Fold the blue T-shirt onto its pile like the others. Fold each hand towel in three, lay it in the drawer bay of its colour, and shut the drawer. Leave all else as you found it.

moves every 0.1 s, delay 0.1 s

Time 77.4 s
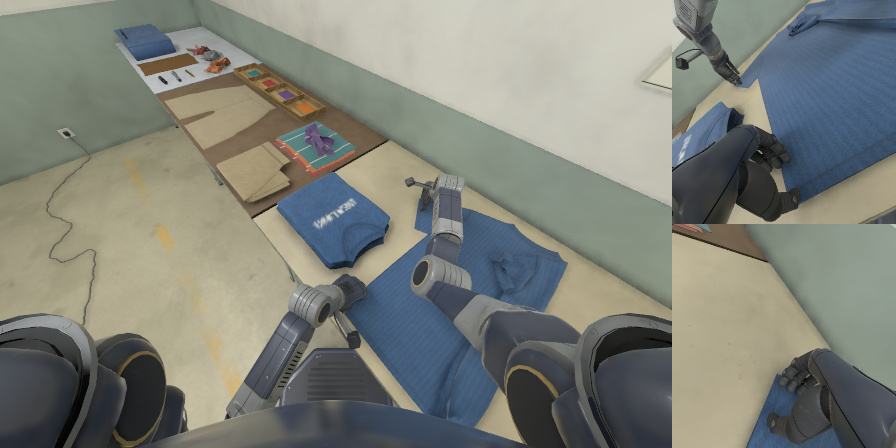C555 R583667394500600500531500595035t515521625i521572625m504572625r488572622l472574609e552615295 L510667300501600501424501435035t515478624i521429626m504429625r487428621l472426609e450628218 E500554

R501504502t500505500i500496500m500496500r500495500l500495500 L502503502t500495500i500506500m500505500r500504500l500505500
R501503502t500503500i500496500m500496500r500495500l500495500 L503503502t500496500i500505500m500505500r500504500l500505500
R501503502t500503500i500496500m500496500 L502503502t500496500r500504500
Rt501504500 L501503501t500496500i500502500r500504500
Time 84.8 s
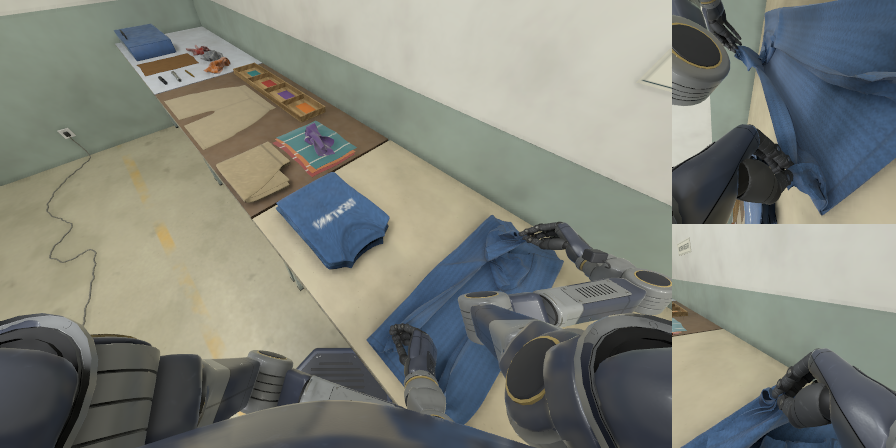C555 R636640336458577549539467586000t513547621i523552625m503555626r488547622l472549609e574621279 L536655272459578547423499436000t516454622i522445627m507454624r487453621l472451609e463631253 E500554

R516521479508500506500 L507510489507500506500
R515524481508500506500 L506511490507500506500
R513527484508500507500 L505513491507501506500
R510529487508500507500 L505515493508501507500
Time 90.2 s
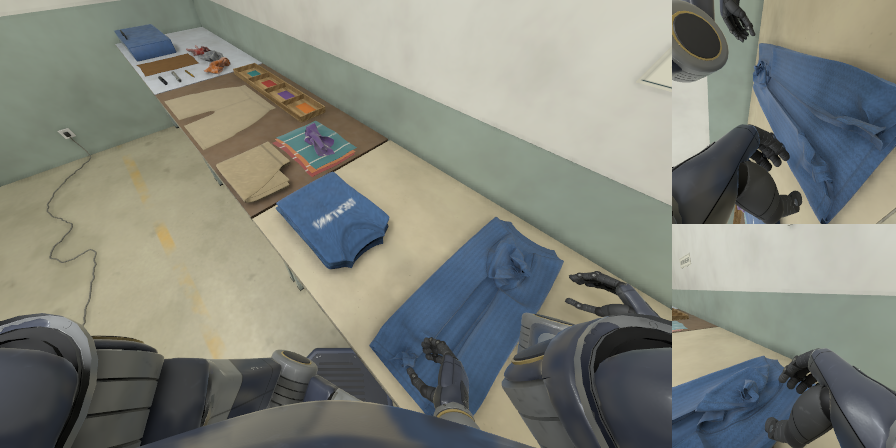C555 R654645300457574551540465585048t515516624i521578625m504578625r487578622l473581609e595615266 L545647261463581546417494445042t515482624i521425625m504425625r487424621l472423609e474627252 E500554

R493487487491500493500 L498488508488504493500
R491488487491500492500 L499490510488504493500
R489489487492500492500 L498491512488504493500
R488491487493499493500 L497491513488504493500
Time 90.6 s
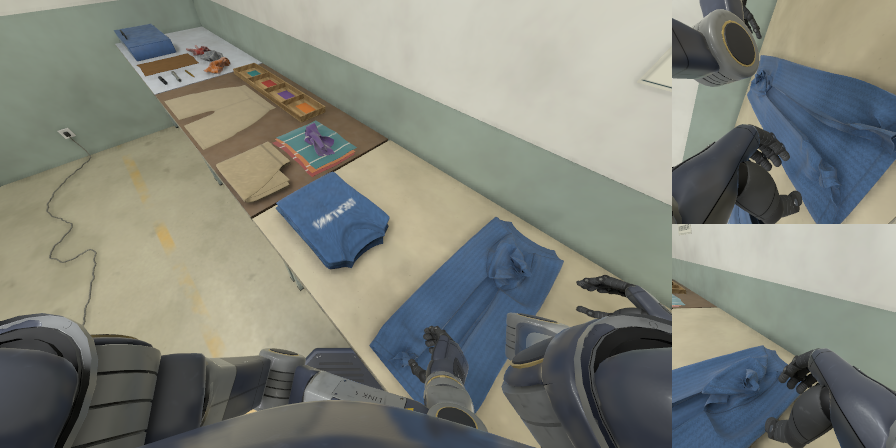C555 R652640294466585540537473589048t515516624i521578625m504578625r487578622l473581609e590618267 L546643264475591532413493451042t515482624i521425625m504425625r487424621l472423609e469629254 E500554

R490493489494499495500 L497493511491503495500
R492495493495500496500 L498496508494502496500
R495498496 L499498503
R498499498 L499499500499500499500
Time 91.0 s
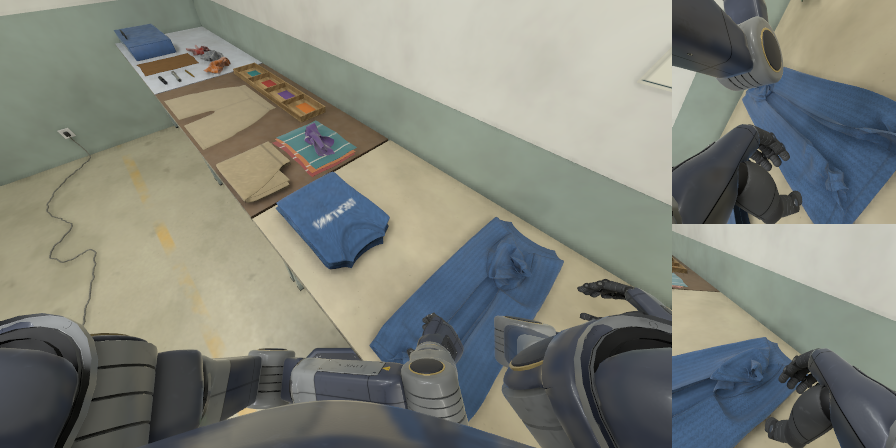C555 R648638290473591532535478591048t515516624i521578625m504578625r487578622l473581609e586621266 L545640268483596521410494456042t515482624i521425625m504425625r487424621l472423609e465630254 E500554

hold
L499500499500500500500
R498498500500499500500t500505500i500496500m500496500r500496500l500496500 L497499500t500497500i500504500m500504500r500504500l500505500
R490496506499497498500i500495500m500495500r500495500l500495500 L491498506499501499500t500496500i500505500m500505500r500505500
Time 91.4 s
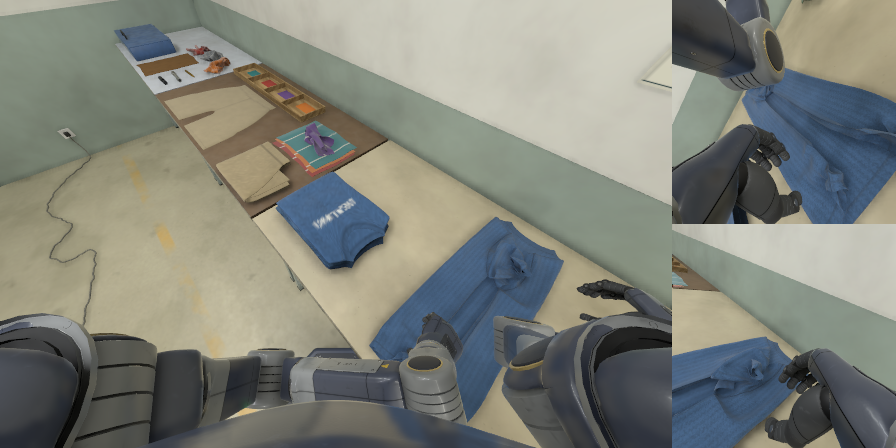C555 R648638290473591532535478591047t515516624i521578625m504578625r487578622l473580609e586621266 L545640268483596520410494456042t515481624i521425625m504425625r487425621l472423609e465630255 E500554

R481493513498494496500t500505500i500495500m500495500r500495500l500495500 L484496514498502499500t500496500
R469490521497491495500t500504500i500495500m500495500r500496500l500495500 L473491523497503498500m500501500
R461488527496488494500t500504500i500498500m500499500 L465488530496503497500t501487498i500506499m500503499
R457487529496487493500t501516497i499492499m500496499 L463489532496503497500t500499500i500501500m500501500
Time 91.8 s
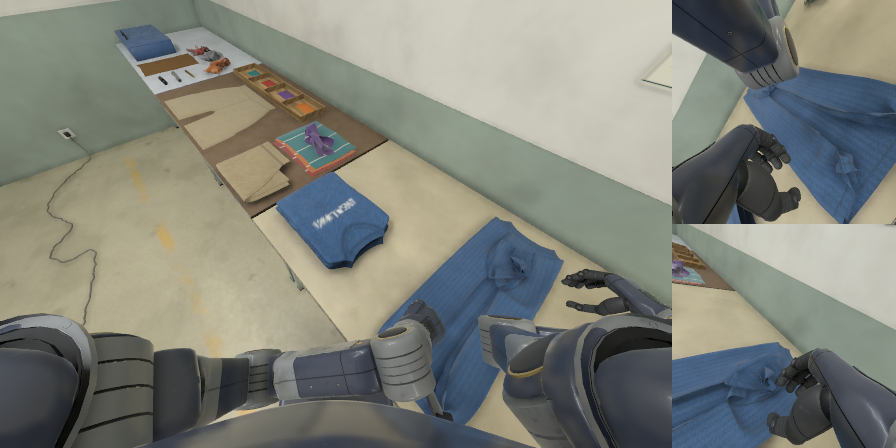C555 R638635297475593526523480595034t515522624i521571625m504571625r487572622l473573609e581623268 L537638276486598517409494460032t516477624i521430625m504430625r487429621l472427609e459632254 E500554

R457487527496487492500t500504499i500498500m500499500 L464491531496504497500t500490498i500506499m500504499
R457488526496486492500t499497500i500501500 L464492530496504497500t499505501i500497500m500499500
R456489526495486492500 L465492530496504497500
R455490525495486492500i500501500 L466492530496504497500i500496501m500498501
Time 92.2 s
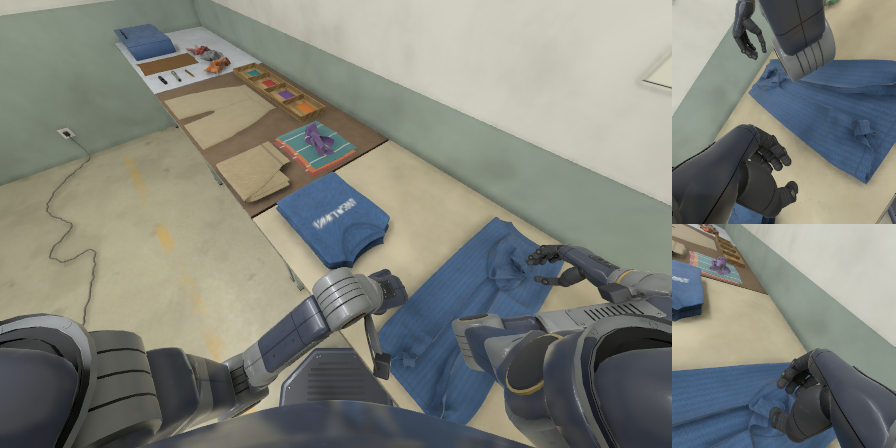C555 R620630309483598515500485599028t515526624i521569625m504570625r487571622l473572609e571627269 L521634290492599511406497465025t515472623i521432625m504431625r487429621l472427609e451633251 E500554

R456490523496485492500 L468492530495504497500
R456491521496485493500 L470494529495504497500
R457493519495486493500 L472497527496504497500
R459496517496485493500e494502497 L474498524497504498500
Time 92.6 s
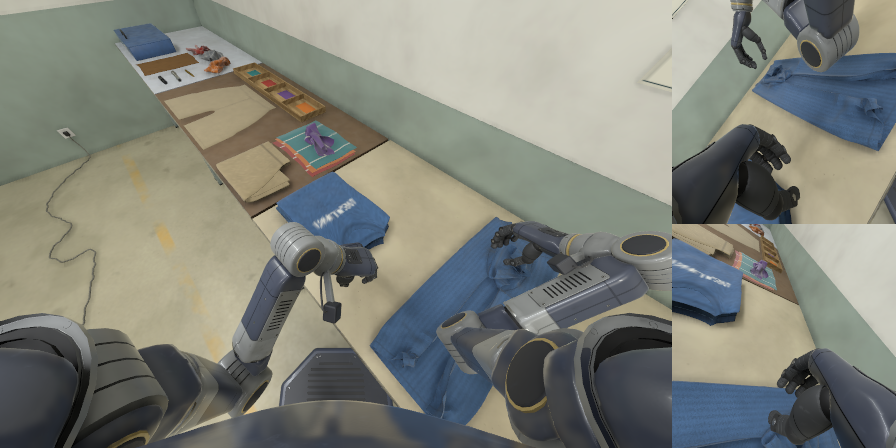C555 R601626319494600504477494597031t515524624i521570625m504570625r487571622l473572609e565628269 L508631303498600504404499472031t515476624i521430625m504430625r487429621l472427609e451633253 E500554

R460498515497484495500e497501496 L475497522497504499500
R462499514499484498500e498501498 L477498519498504499500
R462499513500483499500e499501500 L479500518500503500500
R462499512501482500500e500500501 L479500518500503500500
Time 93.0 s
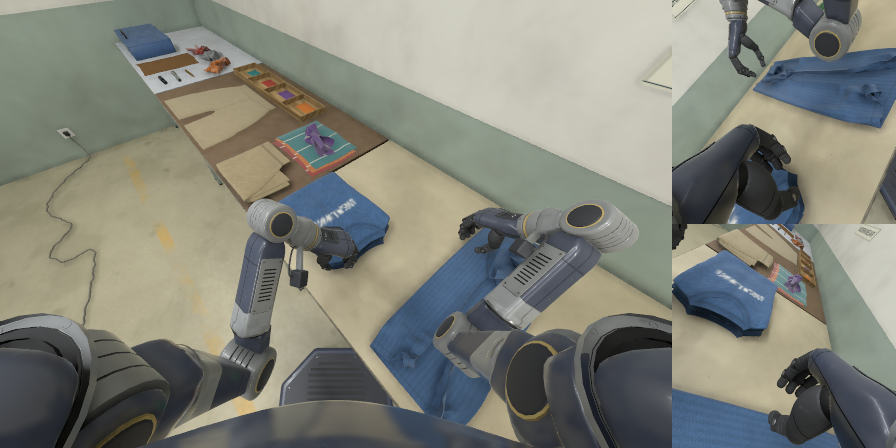C555 R584626327500600500454500589031t515524624i521570625m504570625r487571622l473572609e563629268 L498630313501600501403501478031t515476624i521430626m504430625r487429621l472427609e453632259 E500554

R462498512501482501500e500499504 L479499518500504500500
R463499511500482501500e499498506 L479499517500504500500
R463500509500482500500e498498506 L480499516500504501500
R463500508500483500500 L481499515500504501500
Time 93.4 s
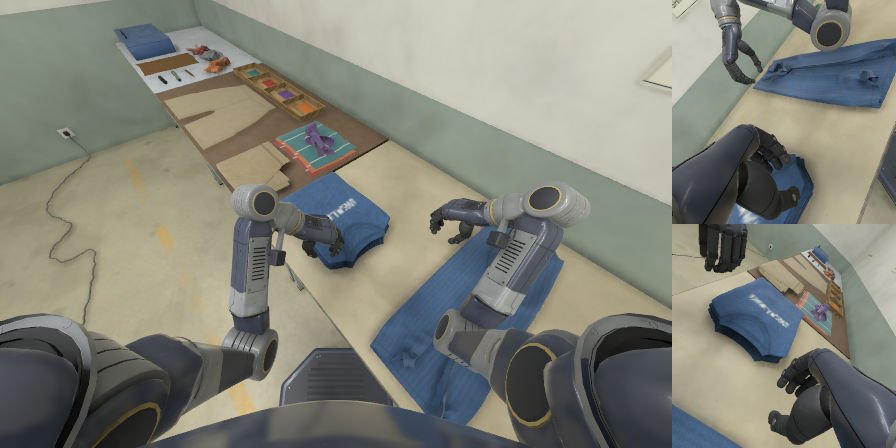C555 R567625332500600500431500572031t515524624i521570625m504570625r487571622l473572609e563629269 L488630321501600500401501483031t515476624i521430626m504430625r487429621l472427609e454631265 E500554

R464501508500483500500 L482499514500503500500
R464501507501482501500 L483499514501503500500e490496515
R464502505501482501500 L484499513501504500500e483496515
R465502504500483500500 L485500512500504500500e483495514
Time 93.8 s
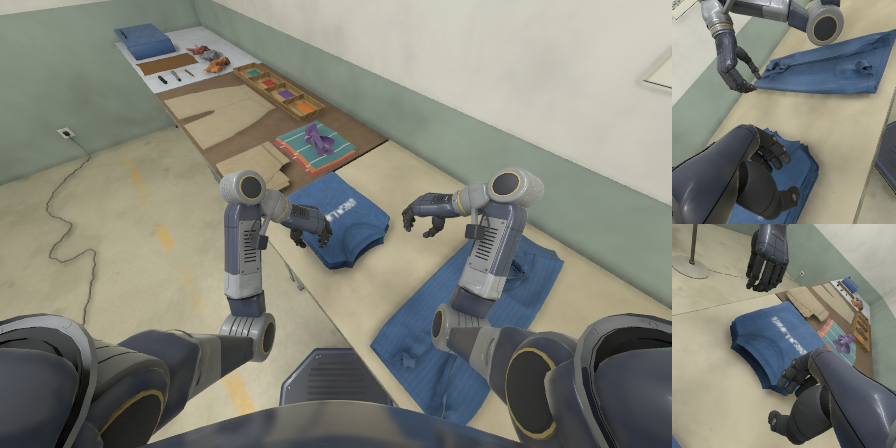C555 R551626336500600500414500551031t515524624i521570625m504570625r487571622l473572609e561627273 L481630328500600501401500489031t515476624i521430626m504430625r487429621l472427609e452629271 E500554

R466502503500483500500 L486500511500503500500e485495512
R466503501500482501500 L487500510500503500500e487495512
R466504498500482501500 L489499509500504500500e487495511
R467505497501483500500 L491499507500504500500e488495510
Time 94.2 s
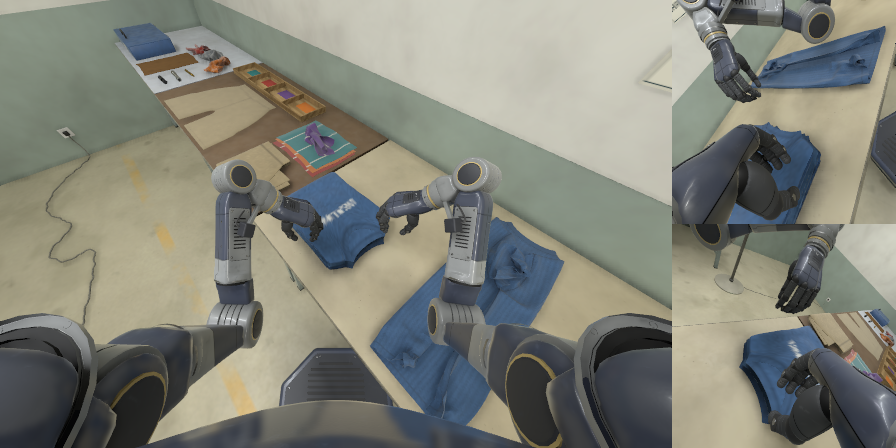C555 R536628337500600500403500525031t515524624i521570625m504570625r487571622l473572609e559626277 L475630333500600500400500495031t515476624i521430626m504430625r487429621l472427609e446627277 E500554

R469505497501484500500 L493500506500504500500e490496508
R476504496500486500500 L495499503e493497506
R483502496500490500500 L497499501501502500500e495498503
R492501497500495501500e503498502 L499499500
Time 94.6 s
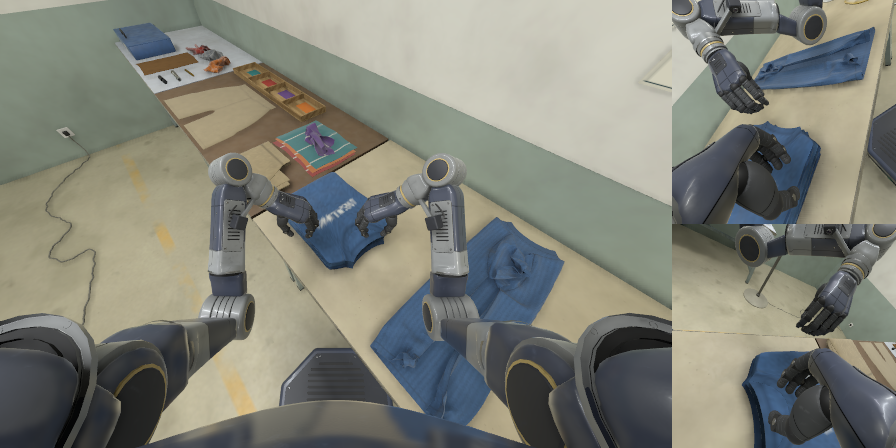C555 R524630336501600500400501502031t515524624i521570625m504570625r487571622l473572609e557625279 L472630336500600500400500500031t515476624i521430626m504430625r487429621l472427609e441625280 E500554

L500499499500500500500
hold
hold
hold
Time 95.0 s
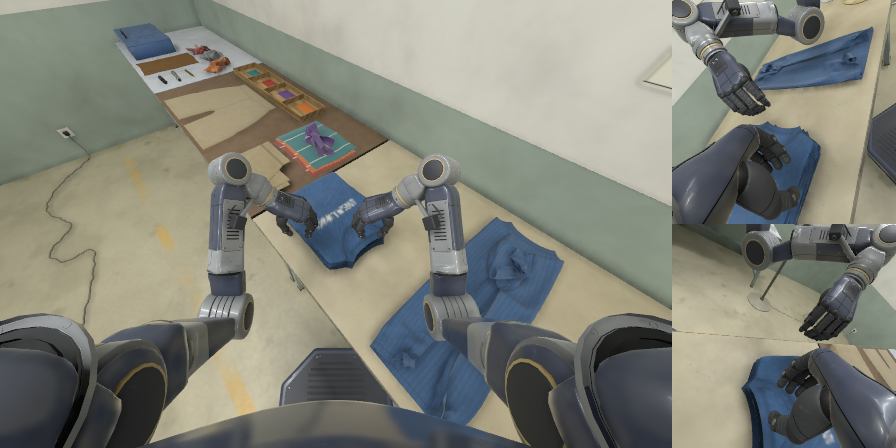C555 R522630336500600500400500500031t515524624i521570625m504570625r487571622l473572609e558625280 L472630336500600501400500500031t515476624i521430626m504430625r487429621l472427609e441625280 E500554

hold
R500500499
R501500499
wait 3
B501499498
B503497490
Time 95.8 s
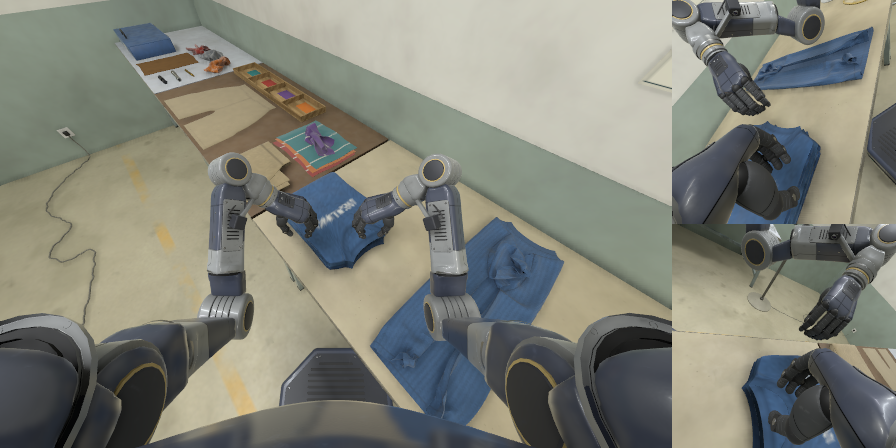C555 R523630336500600500400500500031t515524624i521570625m504570625r487571622l473572609e558625280 L472630336500600501400500500031t515476624i521430626m504430625r487429621l472427609e441625280 E500554

B506495480
B509492469
B512489459
B515487450
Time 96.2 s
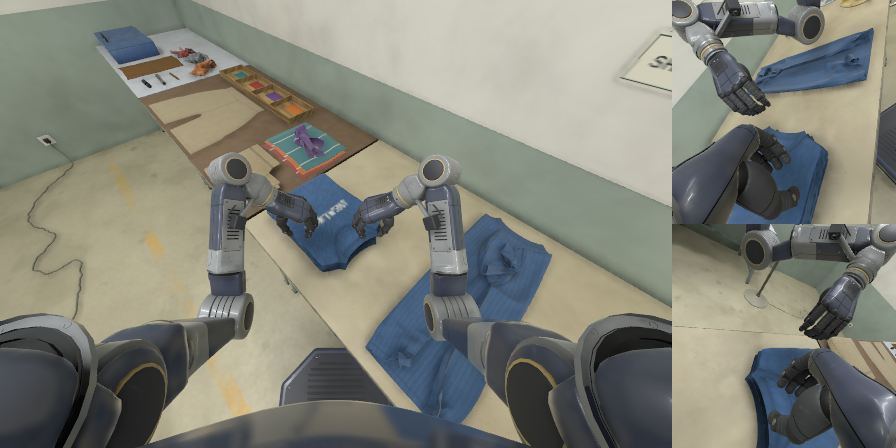C555 R523630336500600500400500500031t515524624i521570625m504570625r487571622l473572609e558625280 L472630336501600501400501500031t515476624i521430625m504430625r487429621l472427609e441625281 E500554

B517484442
R501500499 B519482436
B520481431
B521480426
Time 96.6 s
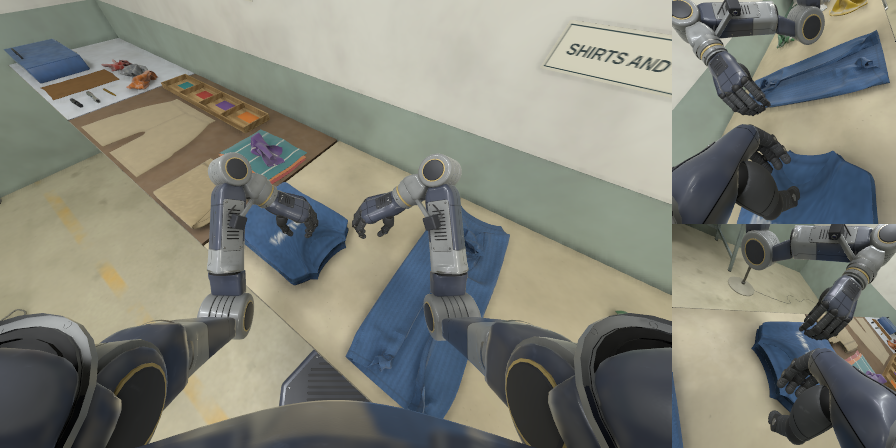C555 R523630336500600500400500500031t515524624i521570625m504570625r487571622l473572609e558625280 L472630336500600501400500500031t515476624i521430626m504430625r487429621l472427609e441625280 E500554

B521479423
B522479422
B522479423
B522479425
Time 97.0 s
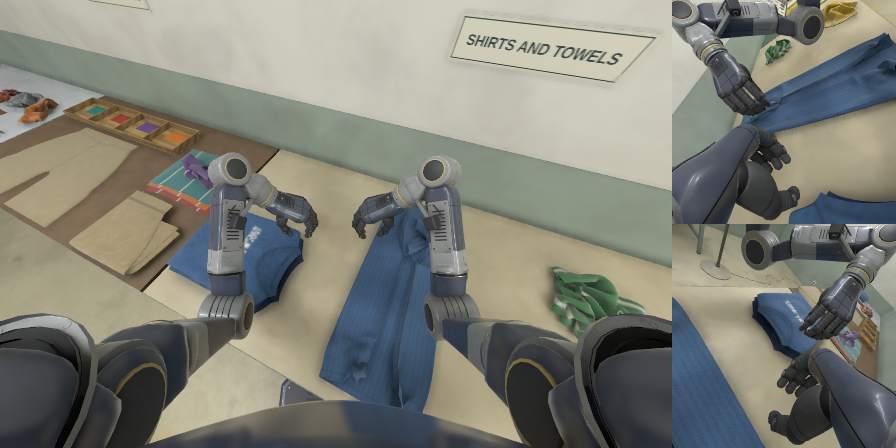C555 R523631336500600500400500500031t515524624i521570625m504570625r487571622l473572609e558625279 L472630336500600500400500500031t515476624i521430626m504430625r487429621l472427609e441625280 E500554

B520480429
B519482434
B517484440
B515486447
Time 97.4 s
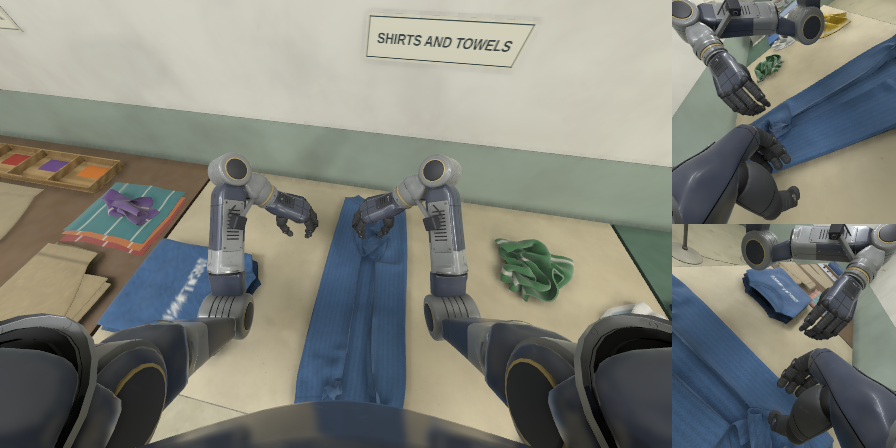C555 R523631335499600500400499500031t515524624i521570625m504570625r487571622l473572609e557625279 L472630335500600500400500500031t515476624i521430626m504430625r487429621l472427609e440625280 E500554

B513488456
B511490465
B507493475
B504497486
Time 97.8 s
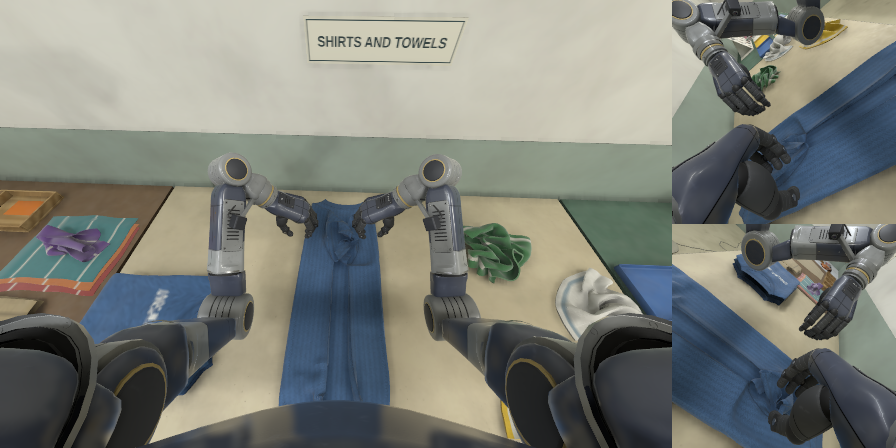C555 R523631336499600500400499500031t515524624i521570625m504570625r487571622l473572609e557625279 L472630336500600500400500500031t515476624i521430626m504430625r487429621l472427609e440625280 E500554

hold
hold
hold
L500500500
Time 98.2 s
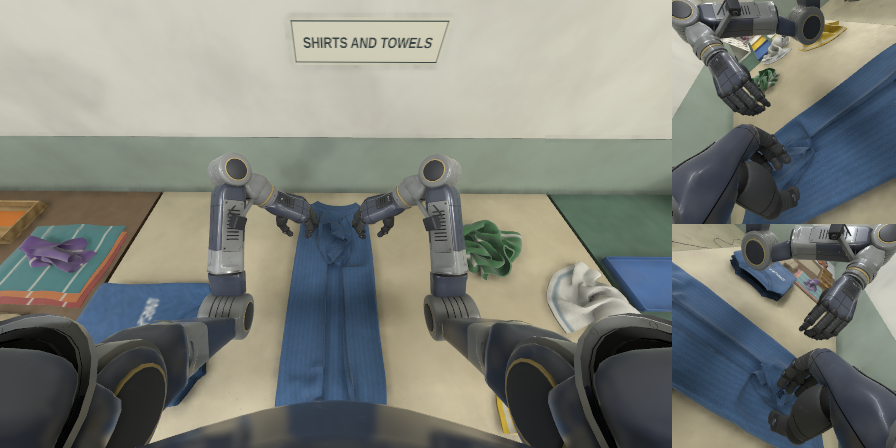C555 R523630336500600500400500500031t515524624i521570625m504570625r487571622l473572609e558625280 L472630336500600501400500500031t515476624i521430626m504430625r487429621l472427609e441625280 E500554

hold
hold
hold
hold
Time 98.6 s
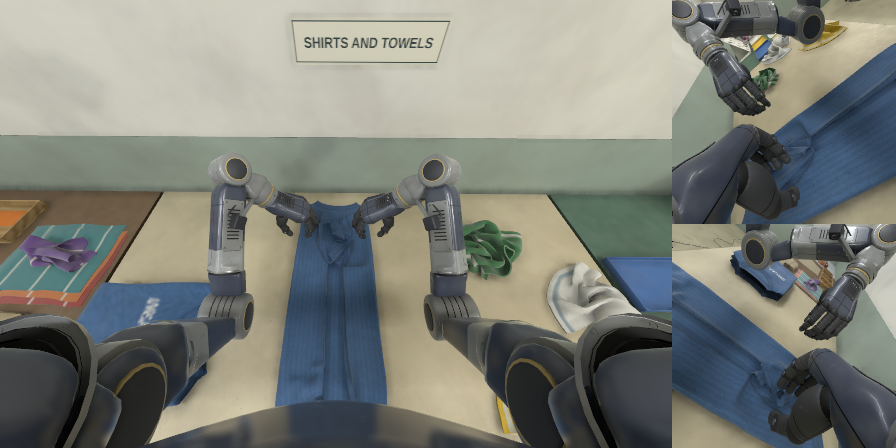C555 R523631336500600500400500500031t515524624i521570625m504570625r487571622l473572609e558625280 L472630336500600500400500500031t515476624i521430625m504430625r487429621l472427609e440625280 E500554

R498499507502500500500 L500500508502500500500
R497500518503500500500 L501501519503500500500
R497503529505500500500 L502503529504500500500
R496506536507501500500 L502506537506501500500
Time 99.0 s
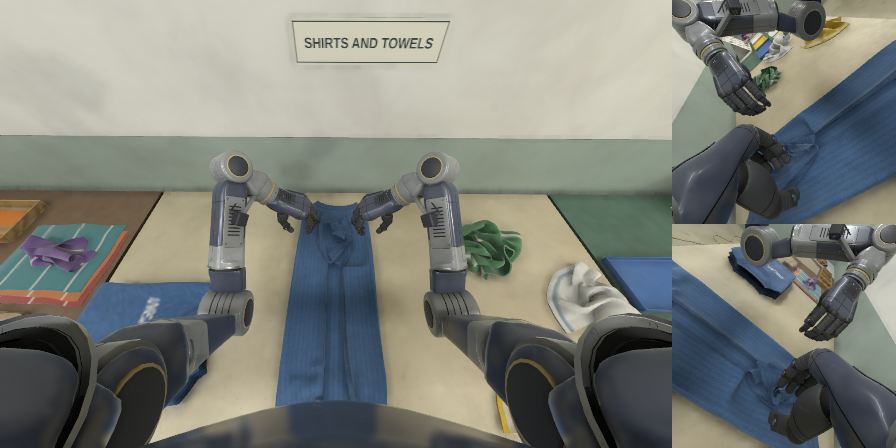C555 R522631340500600502400500500031t515524624i521570625m504570625r487571622l473572609e558624282 L472631341500600503400500500031t515476624i521430626m504430625r487429621l472427609e440624283 E500554

R494509538507501500500 L502509539508501500500
R493512537508500500500 L502511538508500500500
R494514535509500500500 L502513537508500500500
R495515535509501500500 L502516536509501500500
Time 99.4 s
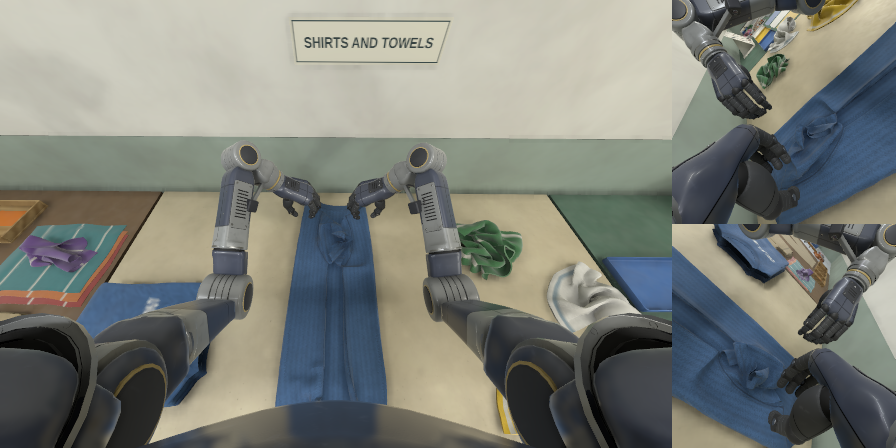C555 R520635357500599512400500500031t515524624i521570625m504570625r487571622l473572609e558619288 L473635358500599512400500501031t515476624i521430626m504430625r487429621l472427609e440619289 E500554

R496518534509501500500 L502518535509501500500
R498521532508501500500 L501520534509500499500
R499523531507501500500 L501523532507500499500
R500525530505500500500 L500526530504500500500
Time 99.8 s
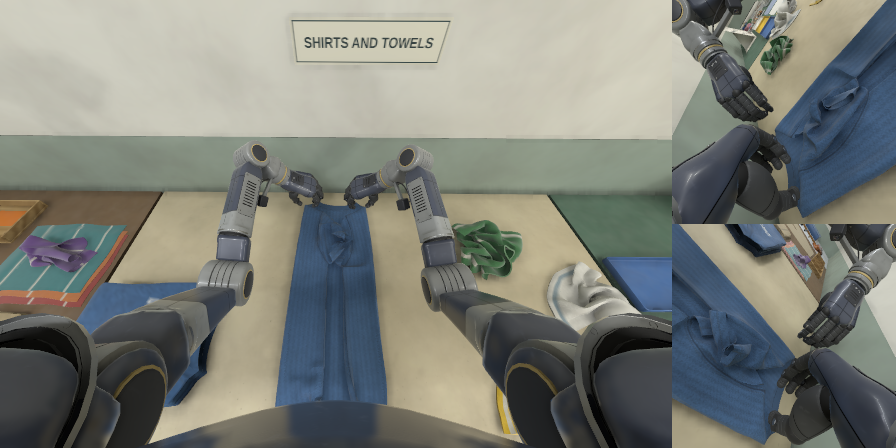C555 R518643373500597523400500502031t515524624i521570625m504570625r487571622l473572609e556616293 L474643374501597524400500502031t515476624i521430626m504430625r487429621l472427609e440615295 E500554

R501529527 L501529527503500500500
R501531523 L501532523
R501527516 L501527517
R500519510 L501519510
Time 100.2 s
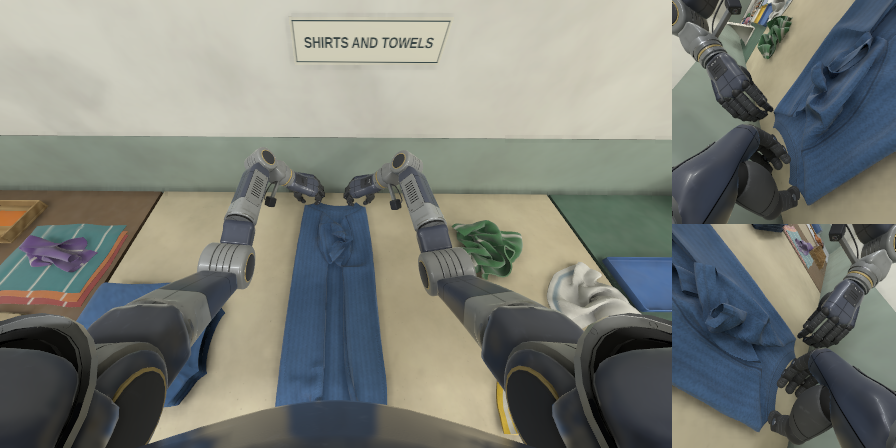C555 R519656385501596527400500502031t515524624i521570625m504570625r487571622l473572609e554610299 L474656387501596527400500502031t515476624i521430626m504430625r487429621l472427609e442607302 E500554

R500509504 L501510504
R500502499
hold
hold
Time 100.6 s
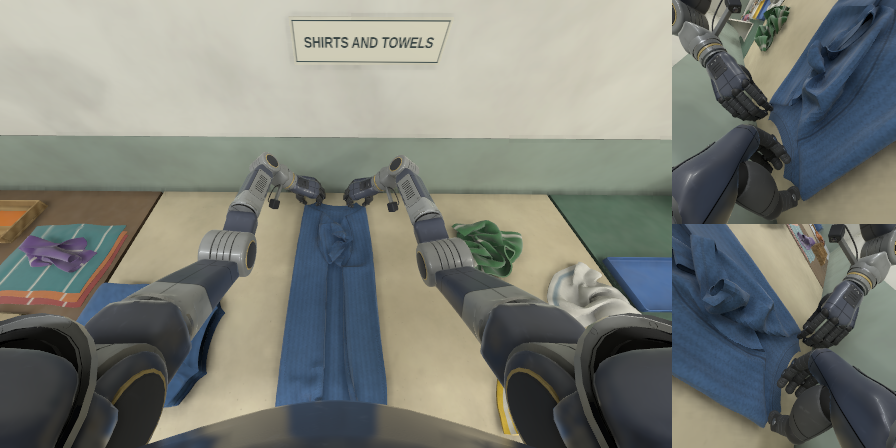C555 R519661388500596527400500502031t515524624i521570625m504570625r487571622l473572609e553607302 L475662390501596528400500502031t515476624i521430626m504430625r487429621l472427609e443603305 E500554

L499499498
R500499499
R501503499 L501504498
R502512498 L503512496
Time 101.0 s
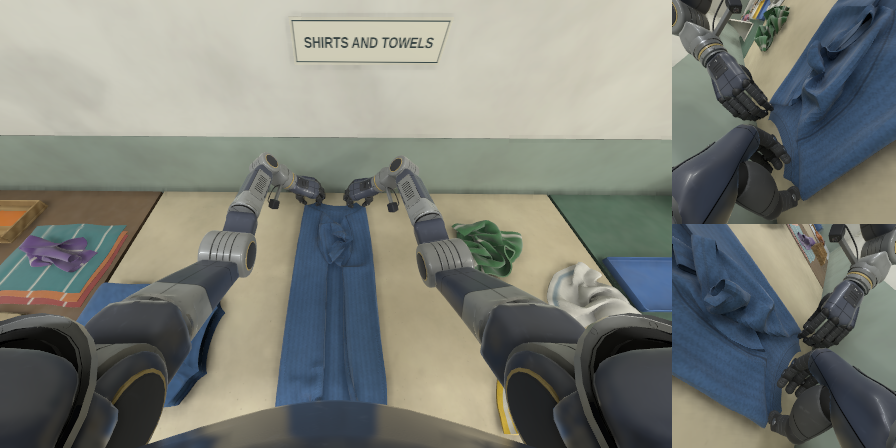C555 R519662388500596527400500502031t515524624i521570625m504570625r487571622l473572609e553607301 L474662390501596528400500502031t515476624i521430626m504430625r487429621l472427609e443603305 E500554

R502513497 L503513496
R501506497
R500501498501500499500
hold
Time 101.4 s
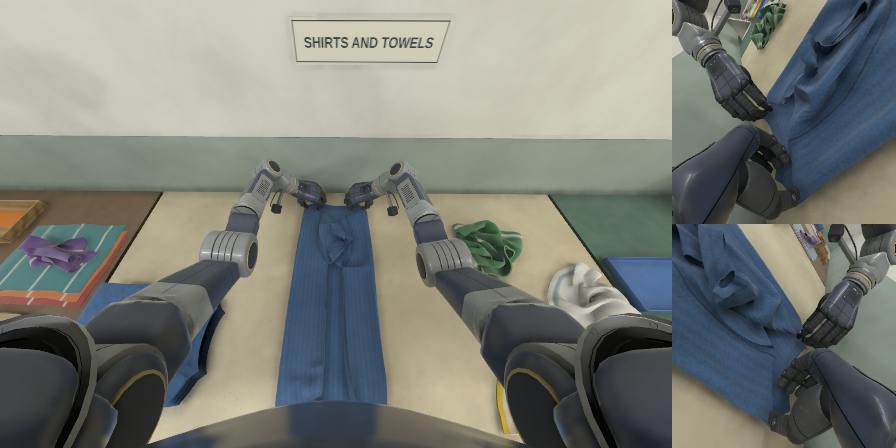C555 R519666388500596527400500502031t515524624i521570625m504570625r487571622l473572609e553607301 L475666390501596528400500502031t515476624i521430625m504430625r487429621l472427609e444603305 E500554

R500499498500500500500
hold
hold
L501499497
hold
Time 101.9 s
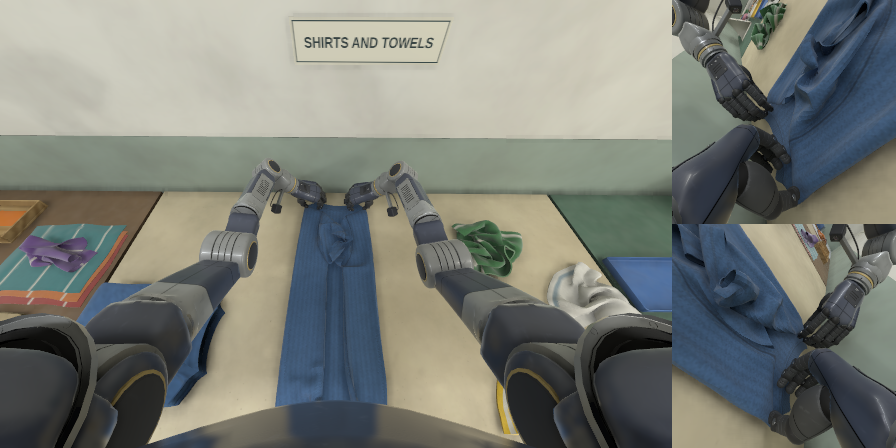C555 R519666388501596528400501502031t515524624i521570625m504570625r487571622l473572609e553608301 L475666390501596528400500502031t515476624i521430626m504430625r487429621l472427609e444603305 E500554

hold
hold
R500500499
R500501499 L500501499
R500502499 L500502499
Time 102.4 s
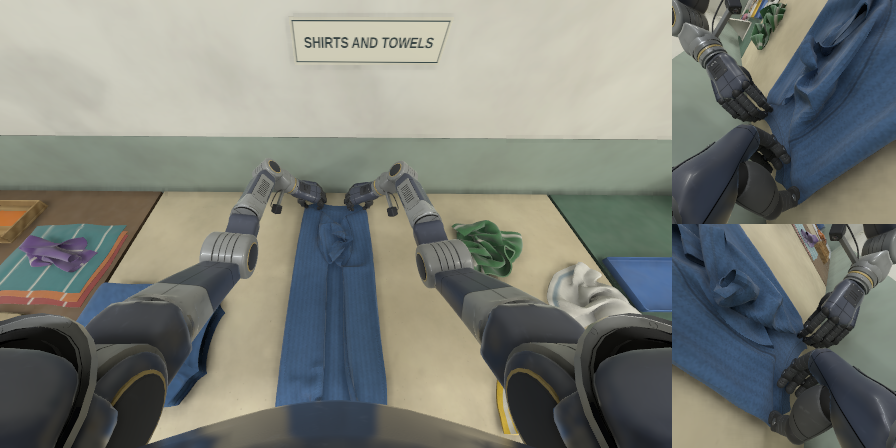C555 R520666388501596528400501502031t515524624i521570625m504570625r487571622l473572609e553608301 L475666390501596528400500502031t515476624i521430626m504430625r487429621l472427609e444604305 E500554

R500502500 L500502499
R500502500t501499501 L500502499
L500502499
hold
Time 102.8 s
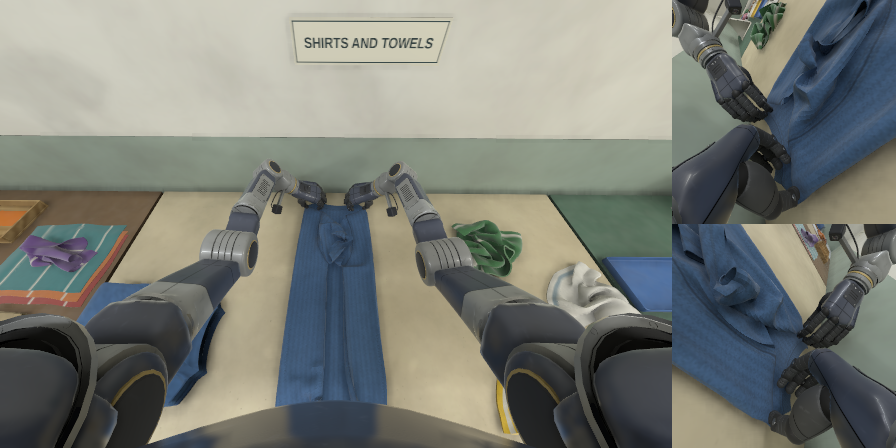C555 R519667389501596528400500502031t515524624i521569625m504570625r487571622l473572609e553607303 L475667390501596528400500502031t515476624i521430625m504430625r487429621l472427609e444603306 E500554

Lt500501501
Ri500501501
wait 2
Ri500502500 Li501500500
hold
R500503499t500506500i500494500m500495500r500495500l500495500 L501502498t500493500i500505500m500505500r500504500l500505500
R498503499i500495500 L502503498
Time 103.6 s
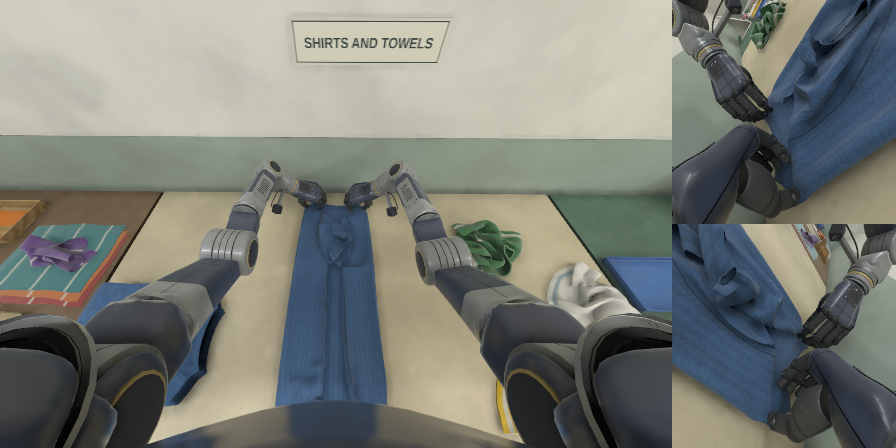C555 R519667389501596528400500502031t515524625i521569625m504570625r487571622l473572609e553607303 L475667391501596528400500502031t515476625i521430625m504430625r487429621l472427609e444603306 E500554

R497503498t500506500i500494500m500495500r500494500l500495500 L503503498i500505500m500505500r500504500l500505500
R498503498t501507498i500496499m500499499r500493500l500494500 L503503498t502492498i500504499m500502499r500507500l500507500
R498503498t502521493i500489497m500495498r500493500l500494500 L502503498t503479493i499510497m500506498r500507500
Rt504531487i500483494m500492497l500495500 Lt504470488i499515495m500508497r500506500l501505500
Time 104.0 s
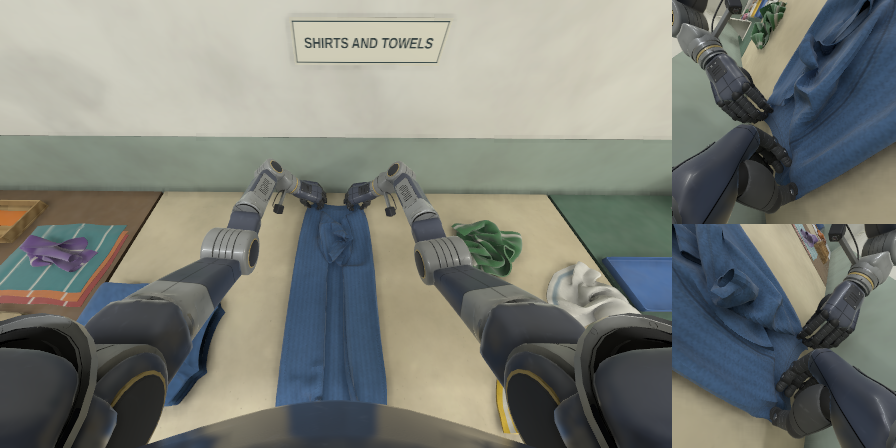C555 R518667389501596528400500502019t515530624i521563625m504564625r487563622l473565609e552606303 L477667391501596528400500502018t514469625i521436625m504436625r487435621l472435609e445602306 E500554

Rt503524490i500487495 L500502498t503480491i500511496m500506498
Rt502513495i499490497r500498500l500498500 Lt502490496i500507498r500502500
Rt501507498i499492498m500500501r500498500l500498500 Lt501495498i500505499m500502500l500501500
Rt500502500i499494499r500498500l500498500 Lt500498500i500503500m500501500r500501500
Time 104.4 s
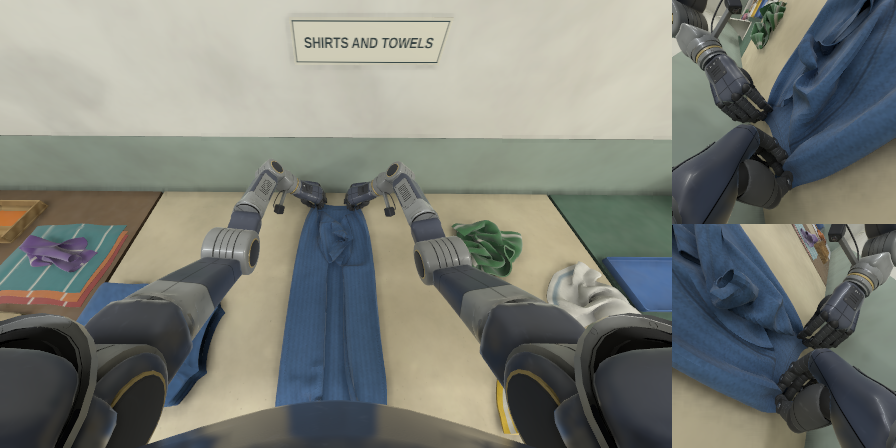C555 R518667389501596528400500502000t516545620i521559624m504557622r487558622l472560609e552606303 L477667391501596528400501502000t516456621i521441624m504440624r487441621l473439609e445602306 E500554

Rt500500501i500495499m500501501r500497500l500497500 Lt500501501i500502500r500501500l500502500
Rt500498501i500496499m500500501 Lt500503501i500501500r500502500
Rt501507498i500492498m500498500l500498500 L500502498t501494498i500505499m500503500
R499503499t503519491i499486495m501494498r500499500 L502502498t502482492i500511496m501506498
R498503499t504527485i499481492m501492497r500499500l500499500 L503503498t504473486i499516494m501508497
R497503498t504528485i499481492r500498500l500499500 L503503498t504473485i499516493m501508496r500501500l500501500
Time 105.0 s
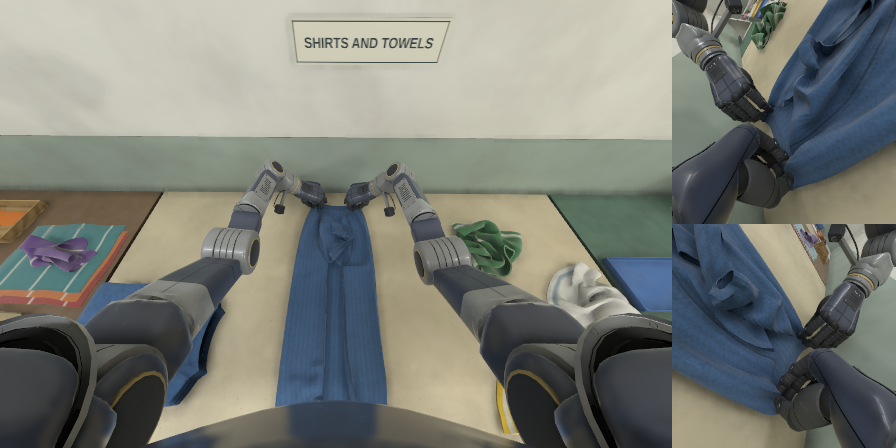C555 R517667389500596528400500502000t515543622i521557625m504556623r487555622l472556609e552606303 L478667391501596528400501502000t516457622i521442624m504441624r487444621l473442609e445602306 E500554

Rm500495498l500499500 L502503498i499517493m500509496
R499504498t504528484i499480491m500495498r500498500l500498500 Lt504473485r500501500l500502500
Ri500479491 L501503498r500501500
Rm500495498 Li500518493m501507497r500501500
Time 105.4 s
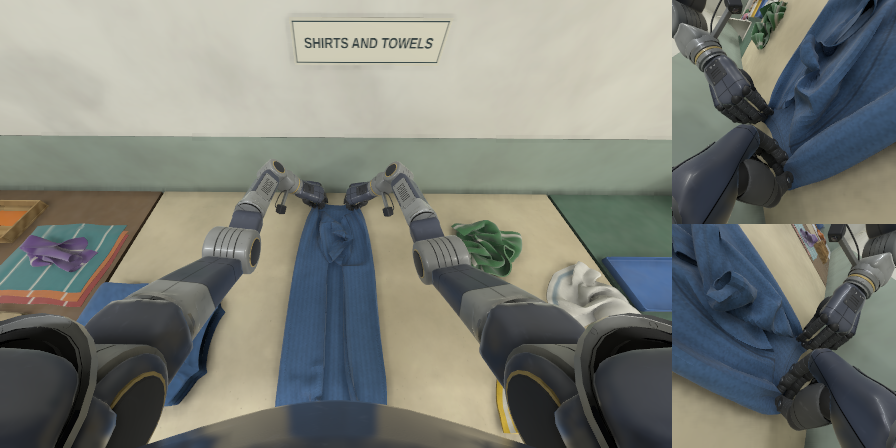C555 R517667390501596528400500502000t515545622i520558625m504553623r487552622l472555609e551606303 L478667391501596528400501502000t515455621i520442624m504443624r487445621l473443609e446602307 E500554

Rt505528484 Lt505473485r500501500l500501500
Ri501478491m500495498r500499500l500499500 Lm500504499r500501500
Rt506528484 Lr500501500
L500504497499500501500i497520492m500504499r500501500l500501500
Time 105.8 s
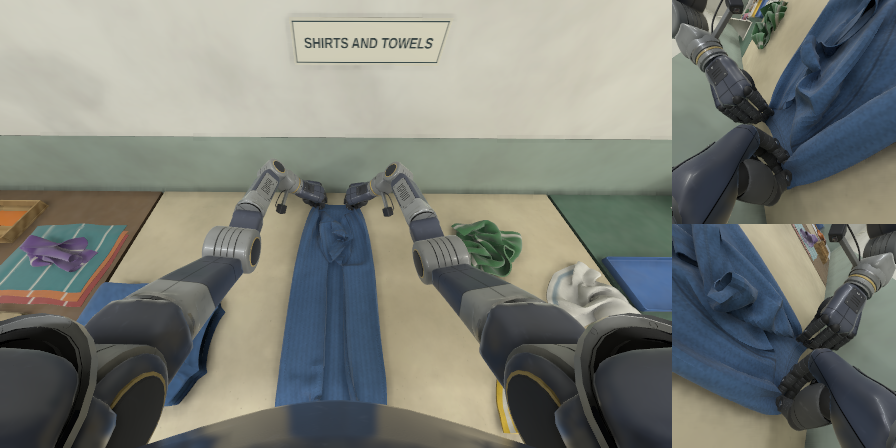C555 R516667390500596528400500502000t515545622i520558625m504551623r487551622l472553609e551606303 L479667391501596529400501502000t515453621i522442625m505448622r487446621l472444609e446602307 E500554

Rt504528484m500497498r500499500l500499500 Lr500501500
Lt506475486r500501500l500501500
R501505497 Li502521492m500504498r500501500l500501500
Ri495479491m501497499
